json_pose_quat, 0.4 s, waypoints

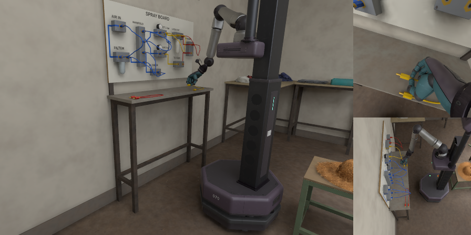R 515 -21 812, -9 40 -91, 100 4 -8, 0, tips 18 36 106, 19 53 108, 7 45 64, -10 43 57, -22 41 52. Base. Camera -649 1198 996, 71 -66 -25, -68 -74 2
{"arm": {"position": [0.515, -0.021, 0.812], "rotation": [0.177, -0.682, -0.701, -0.113], "gripper": 0.000, "thumb": [0.018, 0.036, 0.106], "index": [0.019, 0.053, 0.108], "middle": [0.007, 0.045, 0.064], "ring": [-0.010, 0.043, 0.057], "little": [-0.022, 0.041, 0.052]}, "base": [0.000, 0.000, 0.000]}

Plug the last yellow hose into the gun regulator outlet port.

{"arm": {"position": [0.475, 0.083, 0.842], "rotation": [0.279, -0.749, -0.600, -0.041], "thumb": [0.018, 0.040, 0.105], "index": [0.020, 0.048, 0.105], "little": [-0.021, 0.041, 0.052]}}
